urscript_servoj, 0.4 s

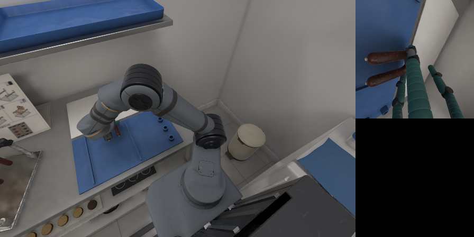R joints 40 -102 36 102 -77 48 -49, 554 233 64, 67 -1 -74, 38 87 33, 75. Torso joints 703. Base. Camera 4 132 668, 51 -30 -81, -50 -87 0
servoj([0.6939, -1.7842, 0.6288, 1.7749, -1.3503, 0.8403, -0.8585])
rq_move(106)
set_torso([0.703])
set_base([0.000, 0.000, 0.0000])

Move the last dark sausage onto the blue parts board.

servoj([0.7185, -1.8061, 0.6888, 1.7681, -1.4016, 0.8128, -0.7758])
rq_move(117)
